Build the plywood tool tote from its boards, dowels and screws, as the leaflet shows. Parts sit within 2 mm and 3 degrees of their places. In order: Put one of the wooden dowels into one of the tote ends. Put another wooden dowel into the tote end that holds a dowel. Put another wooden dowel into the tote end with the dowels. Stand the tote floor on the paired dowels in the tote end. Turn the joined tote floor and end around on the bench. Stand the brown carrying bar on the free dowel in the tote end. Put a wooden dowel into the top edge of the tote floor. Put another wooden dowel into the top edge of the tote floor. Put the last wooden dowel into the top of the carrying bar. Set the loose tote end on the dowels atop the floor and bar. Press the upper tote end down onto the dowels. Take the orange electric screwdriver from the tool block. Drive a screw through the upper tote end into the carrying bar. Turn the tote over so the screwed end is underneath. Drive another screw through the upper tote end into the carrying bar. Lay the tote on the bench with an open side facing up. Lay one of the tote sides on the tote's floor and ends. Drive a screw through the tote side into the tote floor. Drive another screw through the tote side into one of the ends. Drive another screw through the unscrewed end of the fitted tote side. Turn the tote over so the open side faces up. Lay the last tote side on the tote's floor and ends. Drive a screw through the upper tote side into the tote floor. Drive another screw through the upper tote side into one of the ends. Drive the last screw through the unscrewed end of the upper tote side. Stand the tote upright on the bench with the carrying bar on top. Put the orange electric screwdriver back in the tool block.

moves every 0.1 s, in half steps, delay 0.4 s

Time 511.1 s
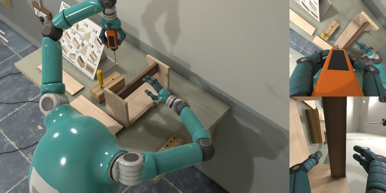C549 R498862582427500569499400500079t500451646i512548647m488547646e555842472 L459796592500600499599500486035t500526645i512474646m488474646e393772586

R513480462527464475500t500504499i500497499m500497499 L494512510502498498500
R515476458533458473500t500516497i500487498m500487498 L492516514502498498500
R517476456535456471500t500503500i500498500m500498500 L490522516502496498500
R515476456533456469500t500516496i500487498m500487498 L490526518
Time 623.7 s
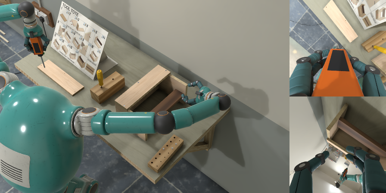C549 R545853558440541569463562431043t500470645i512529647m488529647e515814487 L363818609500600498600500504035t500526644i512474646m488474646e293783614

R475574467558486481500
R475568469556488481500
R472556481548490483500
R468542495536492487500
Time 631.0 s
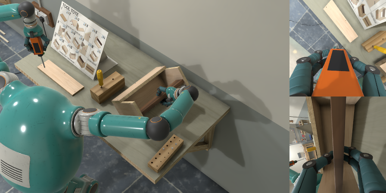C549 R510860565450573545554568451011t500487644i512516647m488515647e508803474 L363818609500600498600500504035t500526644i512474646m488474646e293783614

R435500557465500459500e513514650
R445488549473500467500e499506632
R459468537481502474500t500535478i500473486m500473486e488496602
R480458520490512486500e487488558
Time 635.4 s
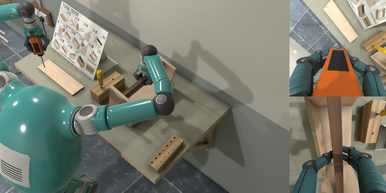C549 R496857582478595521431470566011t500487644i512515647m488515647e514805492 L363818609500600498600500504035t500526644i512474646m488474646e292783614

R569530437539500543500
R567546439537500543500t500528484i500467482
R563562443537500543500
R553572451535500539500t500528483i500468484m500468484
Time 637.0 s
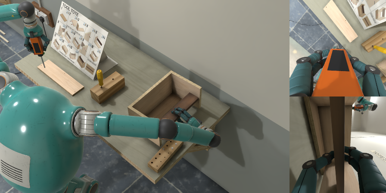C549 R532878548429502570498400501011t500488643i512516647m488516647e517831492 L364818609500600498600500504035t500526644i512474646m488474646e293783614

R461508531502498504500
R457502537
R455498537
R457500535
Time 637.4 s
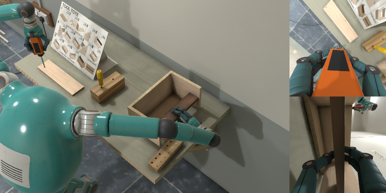C549 R531879549429501570499400500011t500488643i512516647m488516647e517831492 L364818608500600498600500504035t500526644i512474646m488474646e293783614

R463500531
R469502527
R476502518
R482502510t500532479i500472487m500473487
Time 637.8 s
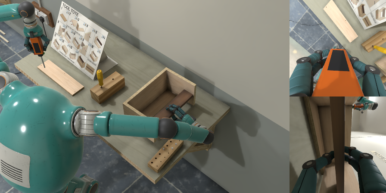C549 R523879556429500570500400499011t500488643i512516647m488516647e517828491 L363818609500600498600500504035t500526644i512474646m488474646e293783614

hold
hold
hold
R500496500500500500500
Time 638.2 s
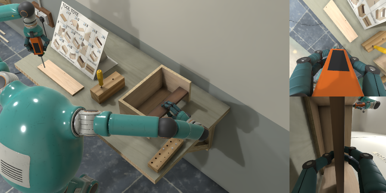C549 R519880561429500570500400499011t500488643i512516647m488516647e517827491 L364818609500600498600500504035t500526644i512474646m488474646e293783614

hold
hold
hold
hold
R500496500
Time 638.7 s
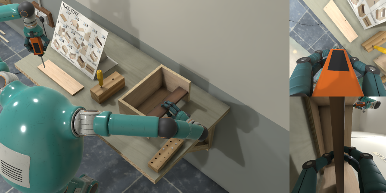C549 R519880561429499570500400499011t500488643i512516647m488516647e517827491 L363818609500600498600500504035t500526644i512474646m488474646e293783614

Rt500532478i500473488m500473488
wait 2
R500502498t500527483i500478491m500478491
R496504500t500511495i500491497m500491497
R492504500498498500500t500499500i500501500m500501500
R490502502t500498500i500502500m500502500
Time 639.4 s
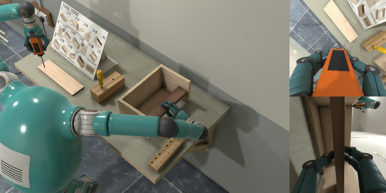C549 R519879561429499570500400499011t500488643i512516647m488516647e517827491 L363818609500600498600500504035t500526644i512474646m488474646e293783614

Rt500498500i500504500m500504500
R496502502500498500500t500498500i500504500m500504500
Rt500488501i500511500m500511500
Rt500476501i500517500m500518500
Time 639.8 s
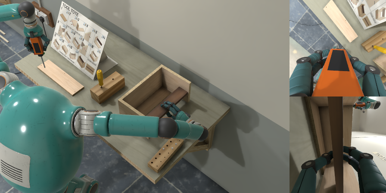C549 R519880561428500570500400499016t500485644i512517647m488517647e517827491 L364818609500600498600500504035t500526644i512474646m488474646e293783614

Rt500472501i500523500m500523500
Rt500472500i500526499m500526499
Rt500478500i500524499m500524499
hold
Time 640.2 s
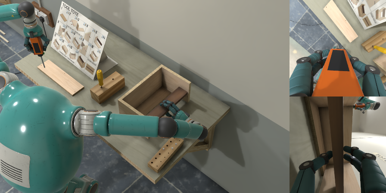C549 R518880561428499569500400499038t500473645i512528647m488528647e517828492 L363818609500600498600500504035t500526644i512474646m488474646e293783614

hold
hold
Rm500501500
hold
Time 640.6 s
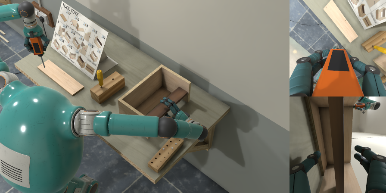C549 R518880561428500569500400499096t500443646i512556647m488556647e517828492 L363818609500600498600500504035t500526644i512474646m488474646e293783614

hold
hold
hold
R504498496
R510500490
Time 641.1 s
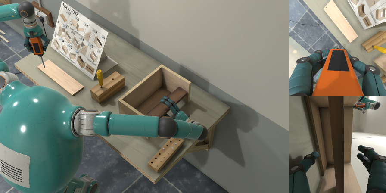C549 R518880561428500569500400500100t500441646i512558646m488559647e517828492 L363818609500600498600500504035t500526644i512474646m488474646e293783614

R522500480 L500498498
R529500471
R537496467500498498500 L498498498
R541486465500496494500 L498498498
R535464475502490484500 L498496496
R526440489503482474500 L498496496
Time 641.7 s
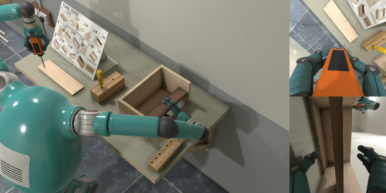C549 R521880558428500569500400500100t500441646i512558646m488559647e517829491 L363818608500600498600500504035t500526644i512474646m488474646e293783614

R514414508503472462500 L496498496
R506396520503468454500 L496500496
R497390526503466452500 L494498496
R485394530503466452500 L494498494
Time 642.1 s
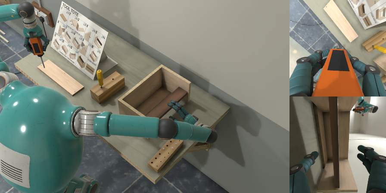C549 R529875552424505565492400499100t500441646i512558646m488559647e517827492 L363818608500600498600500504035t500526644i512474646m488474646e292783614

R463414537503470456500 L496498494
R441434541503474462500 L496498494
R419456548501476468500 L494498492
R401470554501480472500e492470492 L494498492
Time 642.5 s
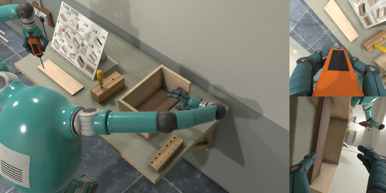C549 R529854556417531546461408492101t500441646i512558646m488559647e516814493 L362818607500600498600500504035t500526644i512474646m488474646e291784613

R391476556501482474500e494476500 L494498492
R389478556501482474500e496480512 L494498492
R387480556501482474500e499482528 L492500490
R389478556503482474500 L492498490
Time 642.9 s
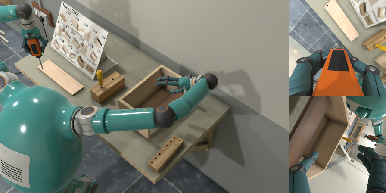C549 R515842566421553531440422481101t500441646i512558646m488559647e514807490 L361818606500600498600500504035t500526644i512474646m488474646e290784613

R391480556501482476500 L492498492
R389478556501482476500 L494498492
R389484556501484476500 L494498492
R389492556501484476500e480466586 L492498490
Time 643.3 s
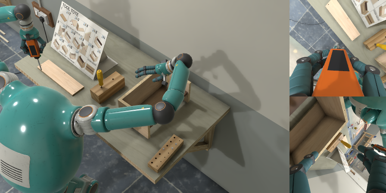C549 R492837578430568521429435471101t500441646i512558646m488559647e513802496 L359818604500600498600500504035t500526644i512474646m488474646e289784612

R391506552501484476500e474468589 L492498490
R391518548502484478500e470478593 L492498492
R393534546502486480500e464482593 L492498492
R393542546502488482500 L494498492
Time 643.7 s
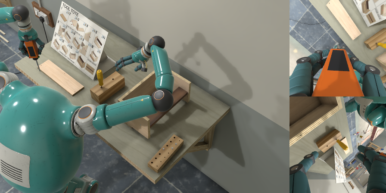C549 R468834591441580513423449461101t500441646i512558646m488559647e511797513 L358818602500600498600500504035t500526644i512474646m488474646e288785611

R393548546502488482500 L494498492
R395550546502488482500 L492500490
R395548544502488482500 L492498490
R395548544502488482500 L494498492
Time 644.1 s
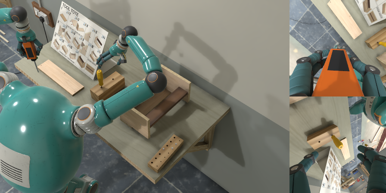C549 R445839602454589507421463452101t500441646i512558646m488559647e503793534 L356818600500600498600500504035t500526644i512474646m488474646e286785610

R393548544502486482500 L496498494
R391548544502486482500e386498584 L494498494
R393548544502488482500 L494498494
R393550544502488480500 L494498494
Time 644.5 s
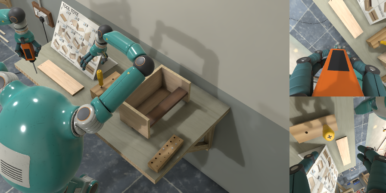C549 R423850612466594503421474445101t500441646i512558646m488559647e487792555 L355818598500600498600500504035t500526644i512474646m488474646e285785610

R393548544502488480500 L496498494
R393550542502488482500 L496498494
R399552540502488484500
R407554538502488484500 L498498496
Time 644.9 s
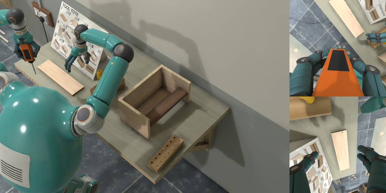C549 R400861622480598501424485437101t500441646i512558646m488559647e461793573 L353818597500600498600500504035t500526644i512474646m488474646e284786609

R427556530500490488500 L498498496
R450558519500494492500 L498498496
R476556510502498496500
R490548504 L500498498
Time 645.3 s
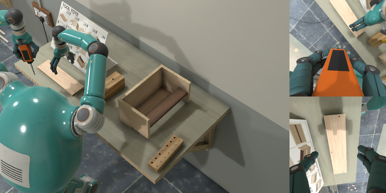C549 R378871632494600499429495430101t500441646i512558646m488559647e430804580 L353818596500600498600500504035t500526644i512474646m488474646e284786609

R498534502
R500522500
R500512500
hold
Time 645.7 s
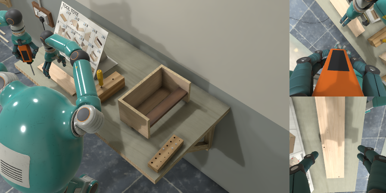C549 R369883636499600499431499427101t500441646i512558646m488559647e418814581 L352818595500600498600500504035t500526644i512474646m488474646e283786609

R500500500
hold
hold
R502500504 Li500527491
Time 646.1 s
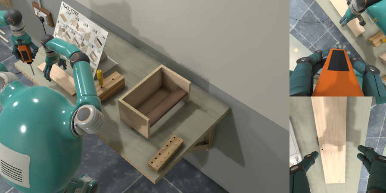C549 R369888636499600500431499427101t500441646i512558646m488559647e418816581 L352818595500600498600500504035t500526644i512474646m488474646e283786609

R506500508
R508506510500502498500
R510512512
R508522512
R506530510
R502534504
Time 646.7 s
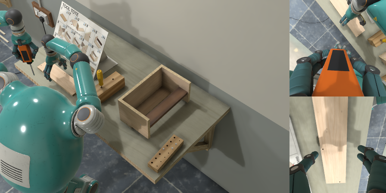C549 R370888637499600500431499427101t500441646i512558646m488559647e417817581 L352818595500600498600500504035t500526644i512474646m488474646e283786609

R500530502
R500524500
R500514500
R500506500502502500500
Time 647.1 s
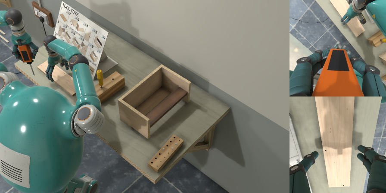C549 R371893639500600499431500428101t500441646i512558646m488559647e416821581 L352818595500600498600500504035t500526644i512474646m488474646e283786609

hold
hold
hold
Rt500509500i500491500m500492500
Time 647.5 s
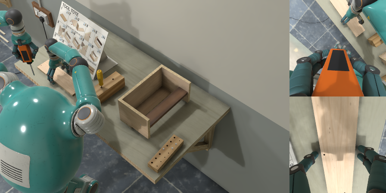C549 R371897639500600500431500428101t500441646i512558646m488559647e415823581 L352818595500600498600500504035t500526644i512474646m488474646e283786609

Rt500512500i500488500m500488500
Ri500488500m500488500
Rt500506500i500495500m500489500
Rt500497500m500498500
Rt500506500i500491500m500492500
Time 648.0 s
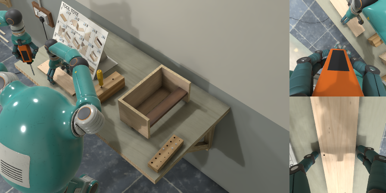C549 R371897639500600500430500428092t500445646i512554646m488555647e416823581 L352818595500600498600500504035t500526644i512474646m488474646e283786609

Rt500517500i500484500m500486500
Rt500521499i500484499m500485499
R500496500t500524498i500480498m500481498
R500492500t500525497
